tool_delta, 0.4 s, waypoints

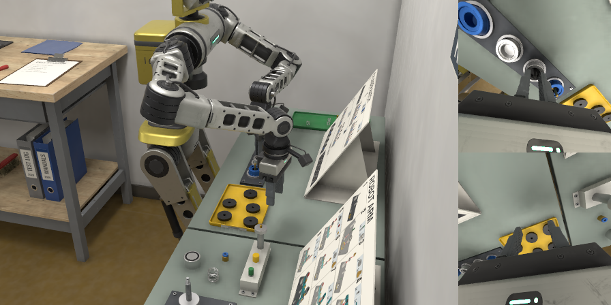R 111 729 1088, 0 100 0, -43 0 -90, 52. L 89 772 1388, 0 100 1, 25 1 -97, 18. Base. Camera 821, -1 48 87, 100 1 0

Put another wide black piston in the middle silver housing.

R500500500 L541461477500500498512 B500500500
